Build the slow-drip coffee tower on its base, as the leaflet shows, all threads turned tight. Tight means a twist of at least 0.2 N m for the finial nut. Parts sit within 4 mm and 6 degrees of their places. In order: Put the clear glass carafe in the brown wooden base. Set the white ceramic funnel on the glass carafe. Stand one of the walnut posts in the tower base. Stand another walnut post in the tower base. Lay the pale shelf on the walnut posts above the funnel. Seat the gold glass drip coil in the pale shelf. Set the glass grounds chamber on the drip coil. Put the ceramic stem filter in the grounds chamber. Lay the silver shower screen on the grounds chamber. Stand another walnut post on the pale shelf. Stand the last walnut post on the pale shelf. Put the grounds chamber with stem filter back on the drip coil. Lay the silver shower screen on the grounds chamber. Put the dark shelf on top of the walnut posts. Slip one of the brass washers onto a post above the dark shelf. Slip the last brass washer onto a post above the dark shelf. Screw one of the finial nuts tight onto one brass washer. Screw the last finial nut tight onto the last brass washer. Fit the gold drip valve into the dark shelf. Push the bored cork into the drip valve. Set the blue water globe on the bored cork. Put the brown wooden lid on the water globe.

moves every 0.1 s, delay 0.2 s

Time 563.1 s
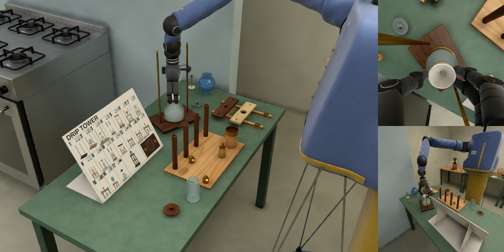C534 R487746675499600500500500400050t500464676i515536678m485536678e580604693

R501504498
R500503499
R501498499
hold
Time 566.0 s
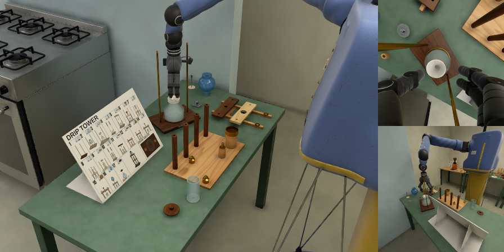C534 R488733671499600500499500400071t500452676i515546678m485546678e584596694

R542500462499516499500e516505510
R546500467499518499500e520506512
R548498471499517499500e523506513
R547496476499515499500e522504511
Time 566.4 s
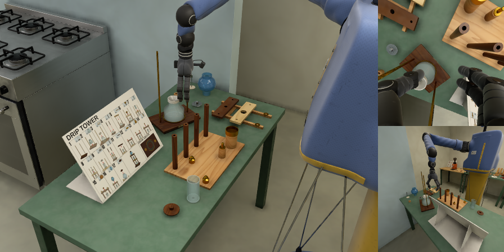C534 R504728651499600500483500401071t500452676i515546678m485546678e590594697

R538499482500511498500
R526502488500507498500
R512502494499504499500
R504500498
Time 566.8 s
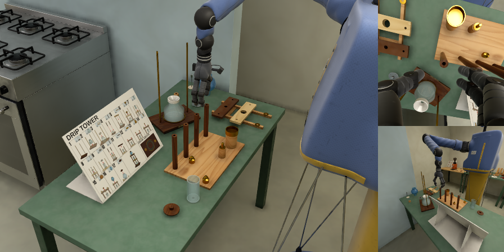C534 R522727642499600500462500407071t500452676i515546678m485546678e598595702

hold
hold
R500503497t500504500i500496500m500496500
R499508497t500512500i500488500m500488500
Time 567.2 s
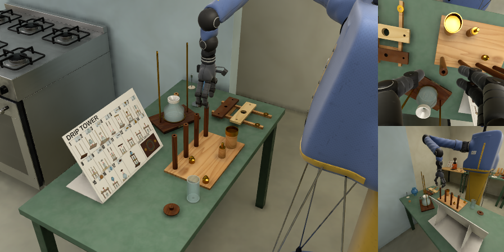C534 R526728641500600499459499409071t500452676i515546678m485546678e600596703

R499512497501499500500t500512500i500488500m500488500
R499513498t500512500i500488500m500488500
R500514498t500512500i500488500m500488500
R501513499t500512500i500488500m500488500
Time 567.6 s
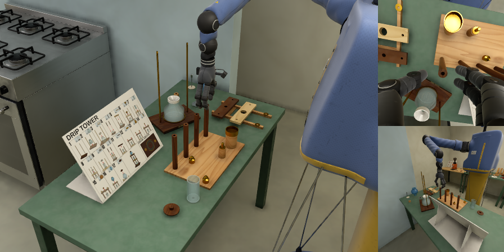C534 R525732640500600500459500409054t500461677i515538678m485538678e598598702

R501509499t500512500i500488500m500488500
R501505499t500512500i500487500m500487500
Rt500502499i500498499m500498499
Rt500508497i500493498m500493498
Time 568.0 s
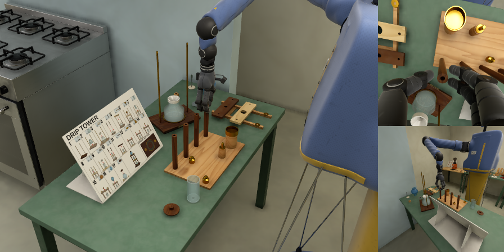C534 R525737640500600500459500409027t500475677i515524678m485525678e597602702

Rt500502500i500498500m500498500
Rt500509498i500492498m500492498
Rt500514495i500488496m500488496
Rt500519491i500485494m500485494
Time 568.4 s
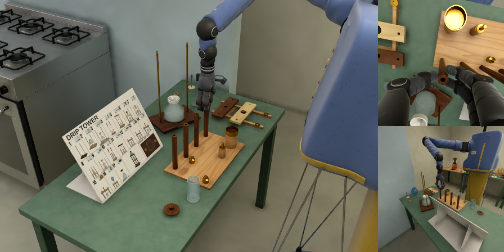C534 R525738640500600500460500409012t500483675i515517677m485517677e597602702

Rt500517492
Rm500486495
Rt500516493
hold
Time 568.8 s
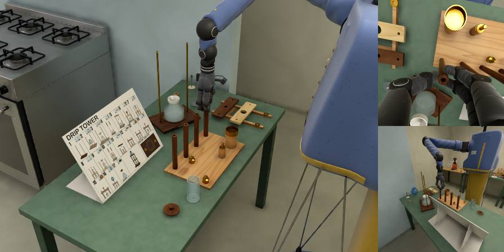C534 R525738640500600500460500409007t500485675i515514677m485515677e597602702

hold
hold
Rt500515494i500488496m500487495
hold
hold
Rt500514493i500489495m500488495
hold
Rt500513494i500490496m500489496
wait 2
R501489498t500514494m500488495e502492500
R500477498
R499465499
R499458501500501499500
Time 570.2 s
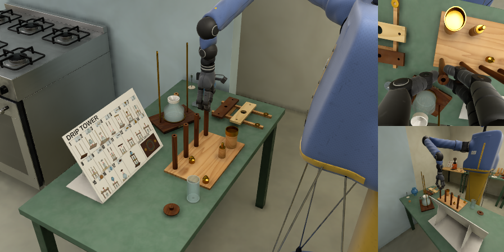C534 R525735640500600500460500409007t500485675i515514677m485515677e597601702

R497453504500503499500e511475500
R493451508500505500500e512473499
R489450512500507500500e511474498
R487450516500509499500
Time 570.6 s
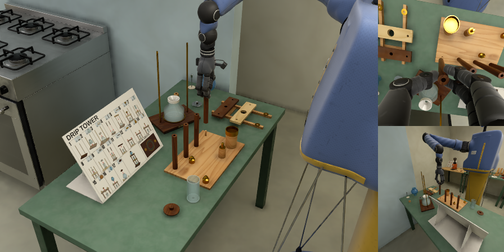C534 R524718641500600500457500410007t500485675i515515677m485515677e601592702

R485451519500509499500
R485452521501509499500
R485452521501510499500e505478495
R484452520501511500500e504478494
